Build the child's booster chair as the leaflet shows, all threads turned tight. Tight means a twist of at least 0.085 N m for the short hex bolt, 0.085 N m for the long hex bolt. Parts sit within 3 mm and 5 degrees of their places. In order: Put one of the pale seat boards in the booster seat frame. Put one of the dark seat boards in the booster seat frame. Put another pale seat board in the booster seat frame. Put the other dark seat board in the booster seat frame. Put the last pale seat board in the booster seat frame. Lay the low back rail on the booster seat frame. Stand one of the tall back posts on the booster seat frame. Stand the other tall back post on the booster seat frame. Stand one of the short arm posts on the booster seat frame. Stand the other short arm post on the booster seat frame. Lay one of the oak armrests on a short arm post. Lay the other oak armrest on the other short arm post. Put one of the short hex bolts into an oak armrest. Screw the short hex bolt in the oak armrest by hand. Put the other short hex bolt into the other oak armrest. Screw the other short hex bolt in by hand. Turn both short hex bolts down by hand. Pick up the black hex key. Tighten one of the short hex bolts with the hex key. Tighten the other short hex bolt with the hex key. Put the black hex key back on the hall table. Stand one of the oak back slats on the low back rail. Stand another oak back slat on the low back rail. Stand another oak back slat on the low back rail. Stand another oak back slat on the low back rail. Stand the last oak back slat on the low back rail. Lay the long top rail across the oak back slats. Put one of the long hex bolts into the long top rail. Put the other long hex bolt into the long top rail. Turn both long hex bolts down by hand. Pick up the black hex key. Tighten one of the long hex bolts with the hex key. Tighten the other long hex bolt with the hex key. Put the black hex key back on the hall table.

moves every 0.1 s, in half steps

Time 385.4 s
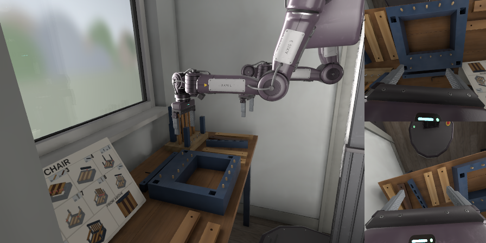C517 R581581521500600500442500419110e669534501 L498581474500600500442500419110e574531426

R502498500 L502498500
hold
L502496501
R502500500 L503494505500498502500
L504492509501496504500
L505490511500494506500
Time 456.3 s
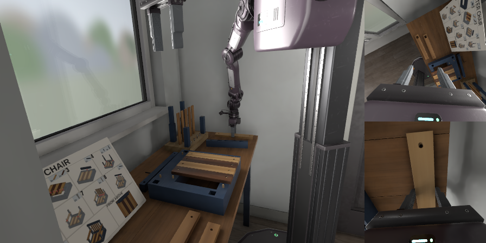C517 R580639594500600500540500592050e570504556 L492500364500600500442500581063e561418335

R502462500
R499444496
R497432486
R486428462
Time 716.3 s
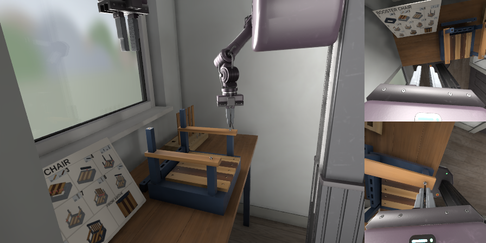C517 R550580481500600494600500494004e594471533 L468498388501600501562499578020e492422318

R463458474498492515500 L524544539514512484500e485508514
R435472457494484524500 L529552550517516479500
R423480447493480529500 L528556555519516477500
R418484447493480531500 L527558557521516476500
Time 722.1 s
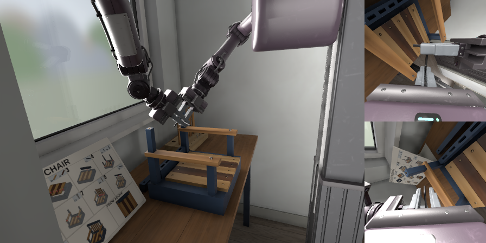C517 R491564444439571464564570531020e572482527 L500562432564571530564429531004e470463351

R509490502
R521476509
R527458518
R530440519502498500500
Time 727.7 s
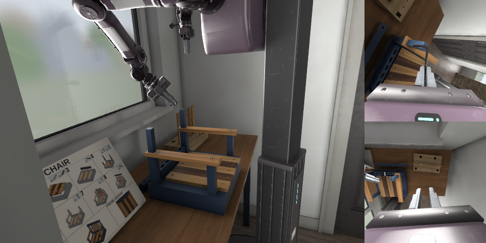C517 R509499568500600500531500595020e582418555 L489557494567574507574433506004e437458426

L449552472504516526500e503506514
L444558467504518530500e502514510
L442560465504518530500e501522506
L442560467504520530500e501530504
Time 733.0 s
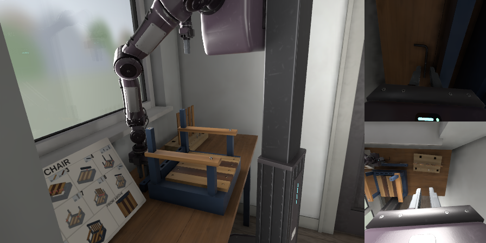C517 R509500568500600500531500595020e582419555 L445637474500600500592500462022e455504433

L500430498
L501414498
L503404497
L501398498
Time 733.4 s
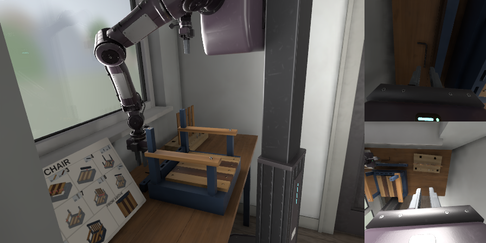C517 R509500568500600500531500595020e582419555 L445618473500600500592500462022e444490426

L501398498
L501398498
L502398500
L500398500
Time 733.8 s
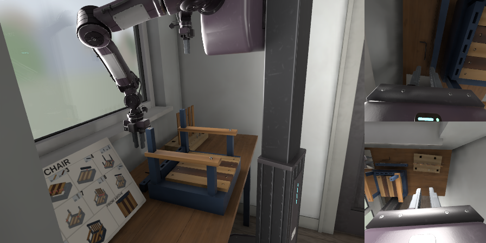C517 R509500568500600500531500595020e582419555 L445596473500600500592500462022e438477417

L501400498
L501400498
L502398500
L502398500500502500500
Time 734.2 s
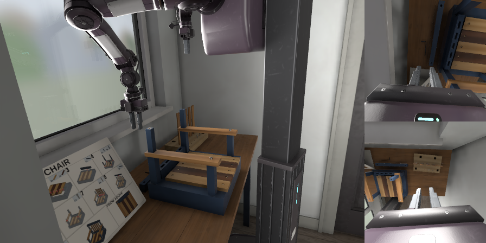C517 R509500568500600500531500595020e582419555 L445573474500600500592500461022e435465410

L500400502500504500500e498450486
L501398504498508499500e500448494
Re492502500 L501398506498510499500e501452496
L501398506500512500500e504442499
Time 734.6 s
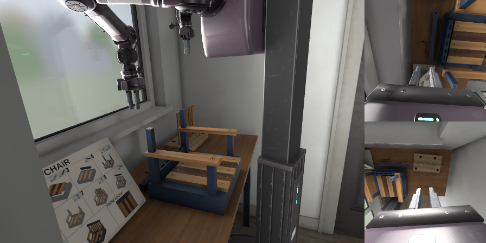C517 R509500568500600500531500595020e582419555 L445551474500600500590500456022e435455406

L501398510500516500500e510416508
L504402507498520500500e516412513
L502398510500520500500e518424508
L502398514500522500500e523428509
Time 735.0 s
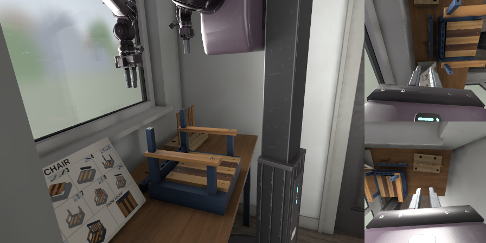C517 R509499568500600500531500595020e582418555 L445528477500600501583501444022e438437406

L501400512500522500500e528428512
L501402512500522500500e534426510
L501408510500522500500e538426511
L502424508500518500500e532444512
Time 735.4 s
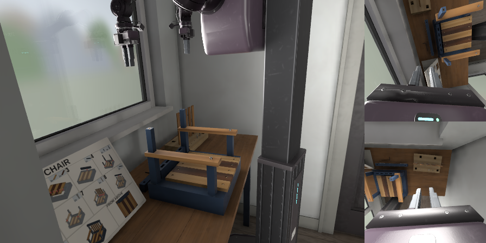C517 R509500568500600500531500595020e582419555 L445507480500600501572501431022e446420406

L503446505500512500500e519468512
L500472502
L500490500500502500500
hold
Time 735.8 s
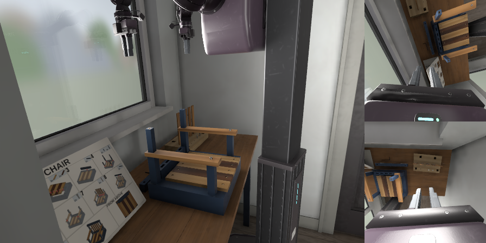C517 R509500568500600500531500595020e582419555 L445499481500600501568501427022e449416406

hold
hold
B499501506
B496504519
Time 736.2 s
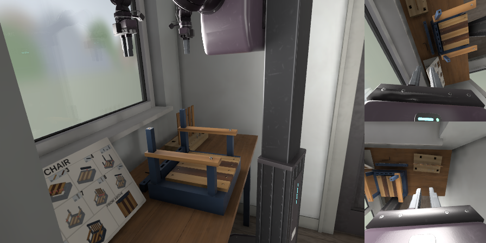C517 R508500568500600500531500595020e581419555 L445499480500600500569500427022e449416406

B493507535
B490509548
B487511558
B485512566
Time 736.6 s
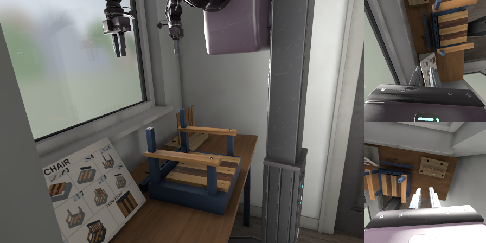C517 R491500554500600500517500598020e566418551 L441499458500600500578500437022e455416384

B485513569
L504498501500500500500 B486513568
B487512562
L503500503 B488510555
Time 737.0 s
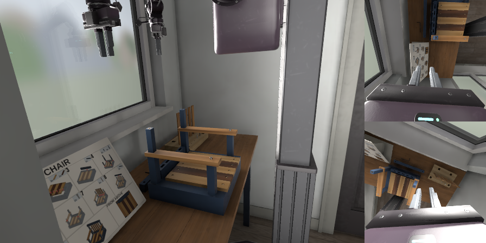C517 R470499527500600500497500600020e544418541 L441499424500600501589500455022e470416356

B491507543
B494505530
B497503514
hold
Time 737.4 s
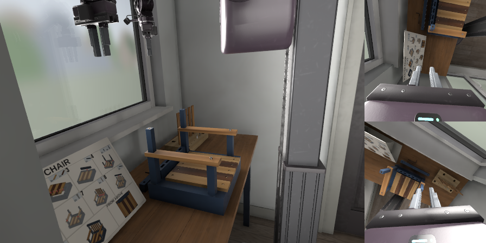C517 R462499514500600500487500599020e534419535 L443499408500600501593501464022e479416343

hold
hold
hold
hold
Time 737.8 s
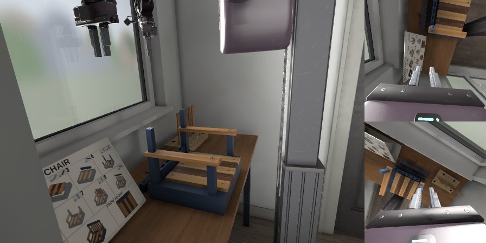C517 R462500516500600500487500599020e534419535 L443499410500600500593500464022e479416344

R512510507500506500520
R523530525500512500500
R532554544500518500500
R537570557500524500500
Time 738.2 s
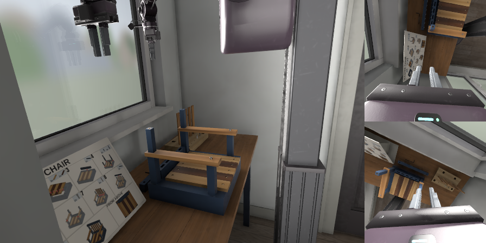C517 R466506520500600500496500600020e538423540 L443499408500600501593500464022e479416343

R541576562500526500500
R540576560500526500500
R541576558500528500500
R541576556502528501500
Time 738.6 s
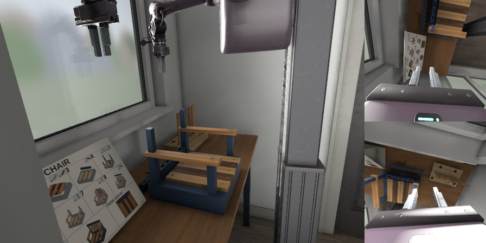C517 R475524534500600499517501599040e545433547 L443499409500600500593500464022e479416343

R541574556502526501500e527552526
R541576556500526500500e527562524
R536580553500524500500e521562519
R533584549500522500500e518556514
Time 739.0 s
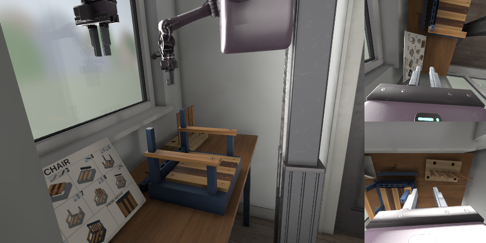C517 R483542547500600500536500593040e552446553 L443499409500600500593500464022e479416343

R529590540500518500500e506554509
R522594529502514501500e497554505
R515594519502510501500
R511590510500506502500
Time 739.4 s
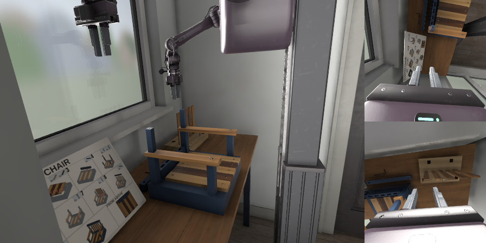C517 R488563555500600500546500589040e553457554 L443499409500600500593500464022e479416343

R507572502
R504548499
R501522498
hold
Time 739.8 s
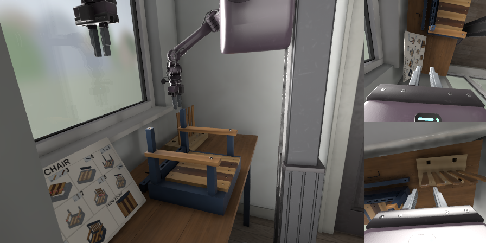C517 R489575555500600500547500588040e550461553 L443499409500600500593500464022e479416343

hold
hold
hold
hold
R499498496
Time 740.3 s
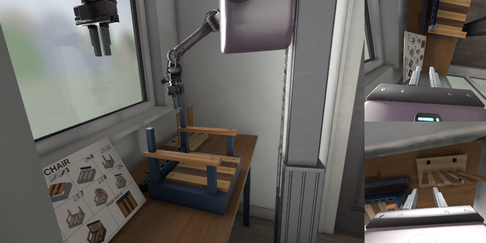C517 R489575555500600500547500588040e550461554 L443499409500600500593500464022e479416344

R499496496
hold
hold
hold
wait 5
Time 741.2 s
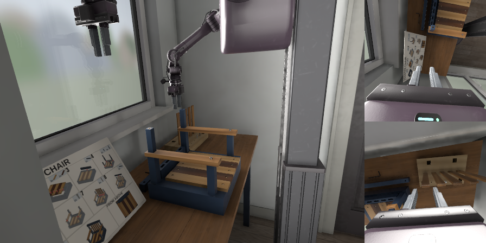C517 R489575555500600500547500588040e550461553 L443499409500600500593500464022e479416344

R501516498
R502532500500502498500
R502538500
R500536498
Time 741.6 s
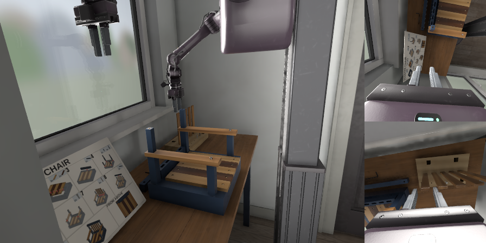C517 R489579555501600500548500588040e546463553 L443499409500600500593500464022e479416344

R501532498e486526493
R503526497
R505516497
hold
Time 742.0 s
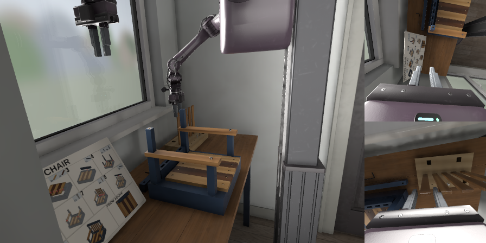C517 R489587555501600500548500588040e545467552 L443499409500600500593500464022e479416343

hold
hold
R501498498502500500460
hold
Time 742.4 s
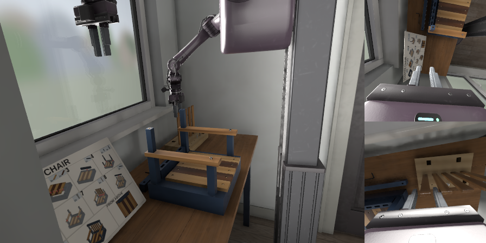C517 R489587555501600500548499588040e545467552 L443499409500600500593500464022e479416343

hold
hold
hold
hold
hold
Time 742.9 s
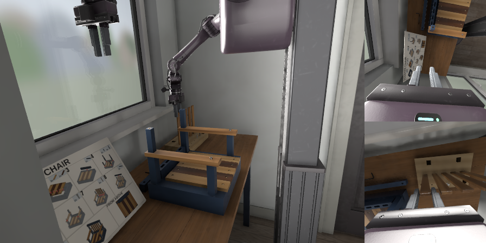C517 R489587555501600500548499588031e545467552 L443499409500600500593500464022e479416344

hold
hold
hold
R501488498
R501472498
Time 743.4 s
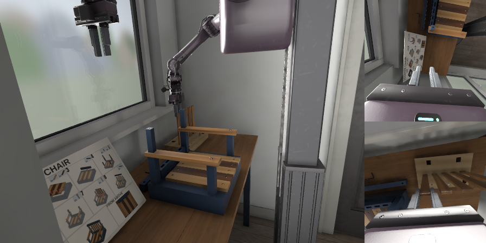C517 R489587555501600500548499588025e545467552 L443499409500600500593500464022e479416344

R502460500
R502456500
R500448492
R500436484
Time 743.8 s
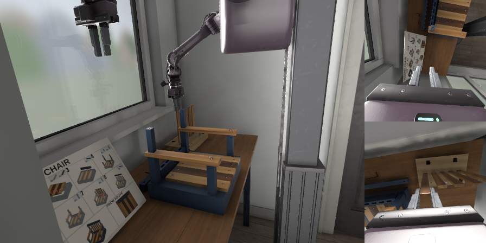C517 R489577555501600501548499588025e549463553 L443499409500600500593500464022e479416343

R496438462500498500500
R491452432
R487466410
R484476399500498500500
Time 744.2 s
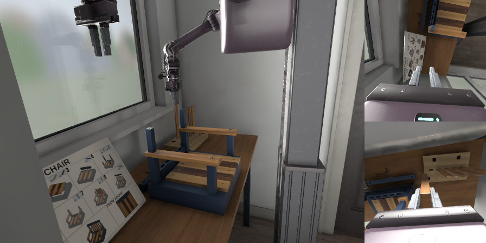C517 R486566542500600501547499588025e550460554 L443499409500600500593500464022e479416344

R484482395e453494487
R485484394e445492485
R486482396500498500500
R486482396
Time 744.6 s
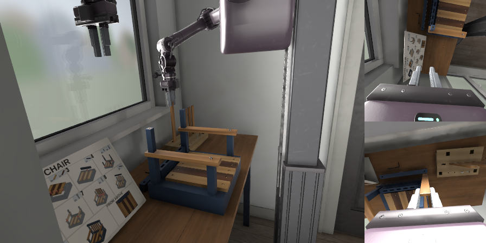C517 R483563522501600501546499589025e540459551 L443499409500600500593500464022e479416344

R485482394498498500500
R487484394
R486484396500498500500
R484484397e426498451
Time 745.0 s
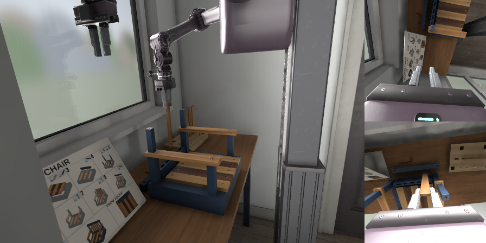C517 R479559499500600500545500589025e526460544 L443499409500600500593500464022e479416344

R484482397500498500500
R484482397
R486484396498498500500e431490431
R488484398e433478424
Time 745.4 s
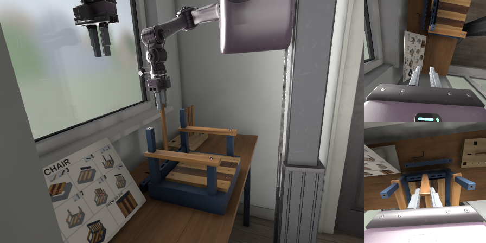C517 R474555473501600500543499590025e510459531 L443499409500600500593500464022e479416344

R488490404500498500500
R488502414
R492518438
R497534474
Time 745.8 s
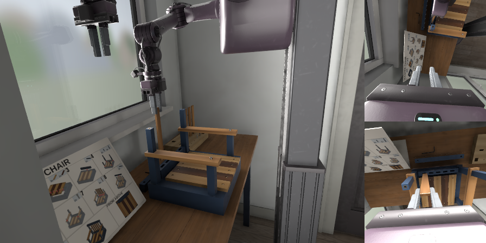C517 R471556455501600501543499590025e500459516 L443499408500600501593500464022e479416344

R501530498
R503514503
hold
hold
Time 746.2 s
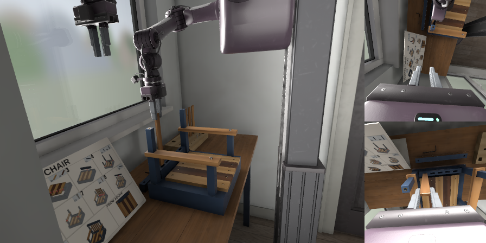C517 R471560454501600500543499590025e499462515 L443499409500600500593500464022e479416344

hold
hold
hold
R503500505
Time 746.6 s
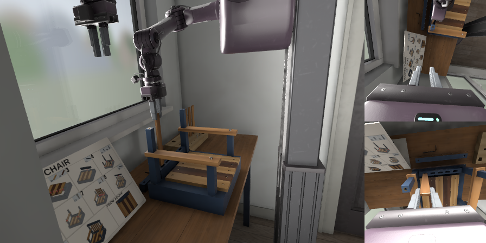C517 R471560454501600501543499590025e499462515 L443499408500600501593500464022e479416343

hold
hold
R504498501
hold
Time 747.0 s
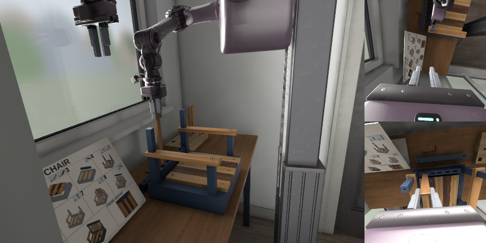C517 R471561454501600500543499590025e499462515 L443499409500600500593500464022e479416343

hold
hold
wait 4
R504502501
R504506501
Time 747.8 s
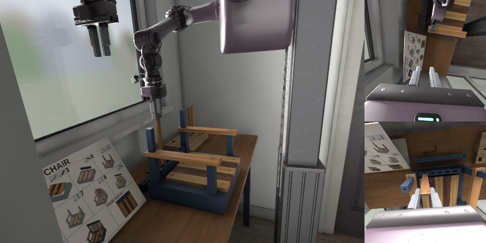C517 R471561454501600500543499590025e499462515 L443499409500600501593500464022e479416343

R504508501
R504510501
R502510500498498500500
R502508500
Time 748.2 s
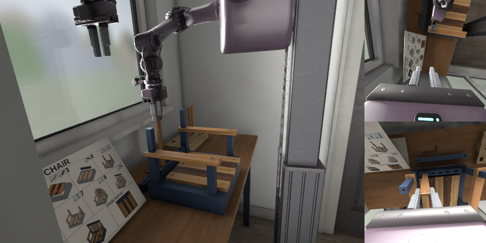C517 R471563454501600500542500591025e499463515 L443499409500600501593500464022e479416343

R502508501
R502508501
R502508501
R504508501
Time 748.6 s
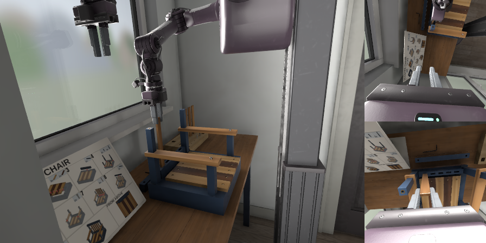C517 R471565454501600500542500591025e499465515 L443499409500600501593500464022e479416343

R504508501
R502508501
R502508501
R504508501
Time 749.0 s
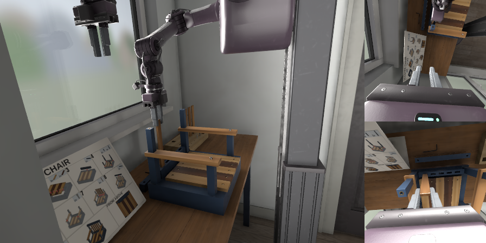C517 R471567454501600500542500591025e499466515 L443499409500600501593500464022e479416343

R502506501
R502502501
R502498501
R502496501
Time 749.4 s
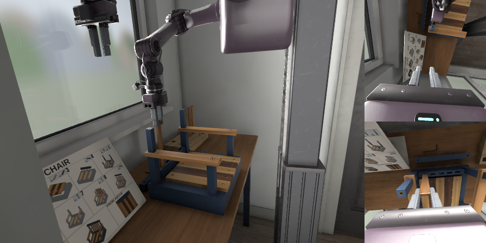C517 R472568454501600500542500591025e499466514 L443499409500600501593500464022e479416343

hold
hold
hold
hold
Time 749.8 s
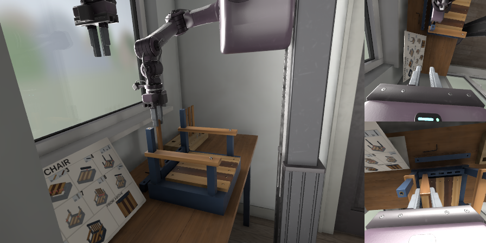C517 R471567454501600500542500591025e499466514 L443499409500600500593500464022e479416343

R502498501500500500510
R502496501500500500509
hold
hold
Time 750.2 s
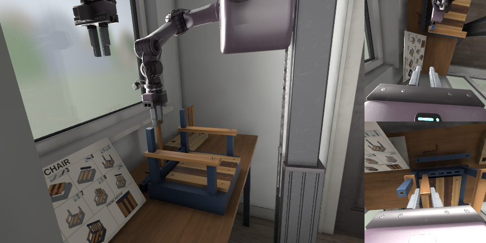C517 R471567454501600500542500591033e499466514 L443499409500600501593500464022e479416343

hold
hold
hold
R502488501
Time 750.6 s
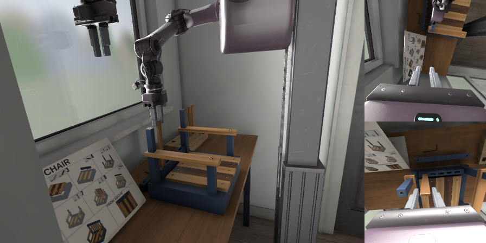C517 R471567454501600500542500591034e499466514 L443499409500600501593500464022e479416343

R502468501
R506454507
R506448515
R510462541500502500500
